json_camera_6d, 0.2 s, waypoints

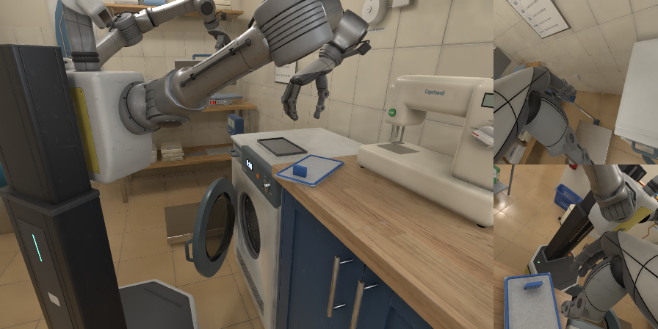R 161 -136 732, 1 93 36, -98 8 -18, 49, tips 13 18 134, 25 84 135, 6 84 135, -11 84 131. L -106 -481 1244, 0 94 35, -45 31 -84, 104, tips 9 10 133, 25 -112 135, 6 -113 135, -11 -113 131. Camera 1211, 0 -94 -35
{"right": {"position": [0.161, -0.136, 0.732], "rotation": [0.196, 0.347, -0.917, -0.980, 0.076, -0.181], "gripper": 0.049, "thumb": [0.013, 0.018, 0.134], "index": [0.025, 0.084, 0.135], "middle": [0.006, 0.084, 0.135], "ring": [-0.011, 0.084, 0.131]}, "left": {"position": [-0.106, -0.481, 1.244], "rotation": [0.893, 0.159, -0.422, -0.451, 0.313, -0.836], "gripper": 0.104, "thumb": [0.009, 0.010, 0.133], "index": [0.025, -0.112, 0.135], "middle": [0.006, -0.113, 0.135], "ring": [-0.011, -0.113, 0.131]}}

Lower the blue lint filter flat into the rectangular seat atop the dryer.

{"right": {"position": [0.156, -0.104, 0.718], "rotation": [0.484, 0.307, -0.820, -0.875, 0.175, -0.451], "gripper": 0.049, "thumb": [0.013, 0.018, 0.134], "index": [0.025, 0.084, 0.135], "middle": [0.006, 0.084, 0.135], "ring": [-0.011, 0.085, 0.131]}, "left": {"position": [-0.106, -0.480, 1.243], "rotation": [0.893, 0.158, -0.422, -0.451, 0.315, -0.835], "gripper": 0.104, "thumb": [0.009, 0.010, 0.133], "index": [0.025, -0.112, 0.135], "middle": [0.006, -0.113, 0.135], "ring": [-0.011, -0.113, 0.131]}}
